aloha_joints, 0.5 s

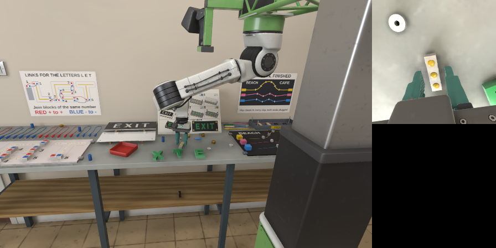R joints -103 73 115 105 -66 -72 11, 579 268 25, -1 0 -100, -35 -94 0, 36. Torso joints 549. Base. Camera -452 376 537, 93 -12 -36, -12 -99 2
[-1.804, 1.277, 2.007, 1.836, -1.156, -1.257, 0.187, 0.38, 0.549, 0.000, 0.000, 0.000]

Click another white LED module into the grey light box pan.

[-1.802, 1.263, 2.017, 1.819, -1.142, -1.245, 0.193, 0.00, 0.549, 0.000, 0.000, 0.000]
